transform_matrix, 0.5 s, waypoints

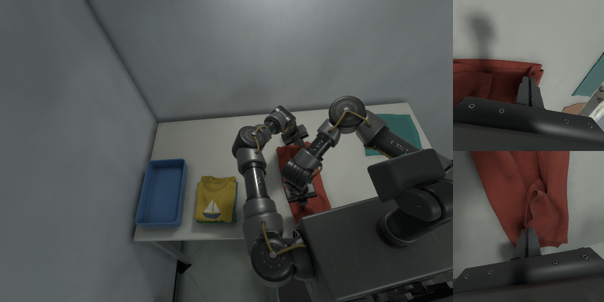R 314 43 62, -2 -21 -98, -10 -97 21, 3. L 598 -71 39, -5 -45 -89, -10 -89 45, 2. Base. Camera -32 305 1074, 56 -1 -83, -22 -97 -14
right matrix: 0.995 -0.101 -0.023 0.314 -0.103 -0.972 -0.212 0.043 -0.001 0.214 -0.977 0.062; gripper: 0.003
left matrix: 0.994 -0.098 -0.045 0.598 -0.108 -0.886 -0.450 -0.071 0.004 0.453 -0.892 0.039; gripper: 0.002
base: 0.000 0.000 0.000

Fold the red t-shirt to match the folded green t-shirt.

right matrix: 0.995 -0.101 -0.022 0.314 -0.104 -0.971 -0.218 0.045 0.000 0.219 -0.976 0.056; gripper: 0.002
left matrix: 0.994 -0.098 -0.052 0.598 -0.111 -0.881 -0.460 -0.070 0.000 0.463 -0.886 0.037
